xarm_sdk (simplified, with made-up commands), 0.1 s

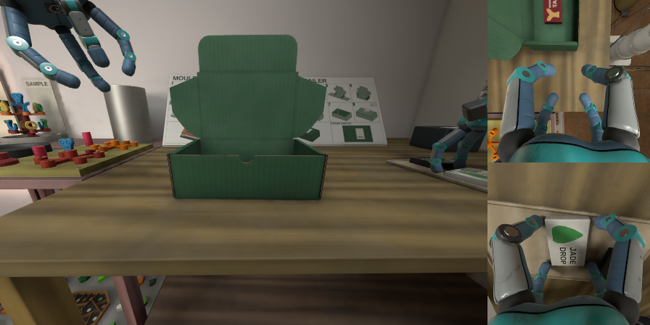R 449 -430 21, -1 -1 -100, 88 -48 -1, 90, tips 0 -52 123, 51 0 123, 0 51 123, -52 0 123. L 410 188 176, 1 -47 -89, -71 -62 32, 50, tips 0 32 123, 32 0 123, 0 -32 123, -32 0 123. Base. Head 0 17. Camera 171 0 125, 96 0 -30, 0 -100 0
right.set_servo_cartesian([449.1, -430.0, 21.4, -179.5, 0.7, 61.2])
right.set_gripper_position(604)
right.move_thumb(0.0, -51.8, 123.4)
right.move_index(51.1, 0.0, 123.1)
right.move_middle(0.0, 51.2, 123.2)
right.move_ring(-51.6, 0.0, 123.4)
left.set_servo_cartesian([410.4, 188.3, 176.0, 160.1, -19.7, -41.8])
left.set_gripper_position(337)
left.move_thumb(0.0, 31.7, 123.3)
left.move_index(31.6, 0.0, 123.2)
left.move_middle(0.0, -31.8, 123.4)
left.move_ring(-32.0, 0.0, 123.2)
base.move(0.0, 0.0, 0.0)
head.move(-0.1, 17.2)

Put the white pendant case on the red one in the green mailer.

right.set_servo_cartesian([448.7, -430.2, 17.1, -179.5, 0.7, 61.2])
right.set_gripper_position(618)
right.move_thumb(0.0, -53.0, 123.2)
right.move_index(52.5, 0.0, 123.1)
right.move_middle(0.0, 52.7, 123.2)
right.move_ring(-52.6, 0.0, 123.4)
left.set_servo_cartesian([410.4, 188.4, 176.0, 160.1, -19.7, -41.8])
left.set_gripper_position(338)
left.move_thumb(0.0, 31.4, 123.3)
left.move_index(32.1, 0.0, 123.8)
left.move_middle(0.0, -31.9, 123.4)
left.move_ring(-32.1, 0.0, 123.1)
